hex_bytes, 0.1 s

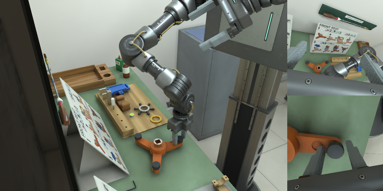R 138 800 848, 0 100 0, 75 0 66, 44. L 141 252 678, -82 56 10, -12 -34 93, 110. Base. Camera 843, -1 56 83, 100 2 0

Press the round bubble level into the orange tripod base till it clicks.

8017FD7F68008008009A4800800800800800800000800800800
